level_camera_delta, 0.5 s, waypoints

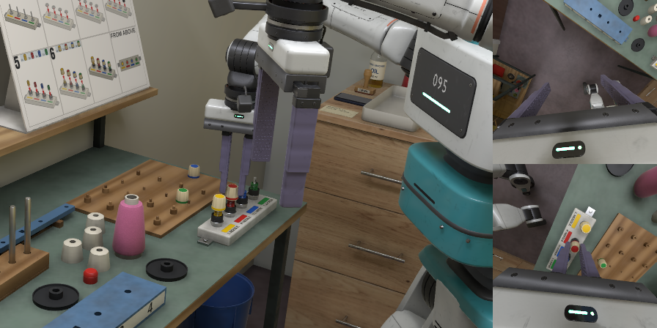R 39 613 1472, 0 100 -1, -99 0 11, 24. L 73 354 908, 0 100 0, -23 0 97, 128. Camera 696, 4 36 93, 99 -11 0

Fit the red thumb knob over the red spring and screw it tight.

R500501501500500500511 L500500500500500500500
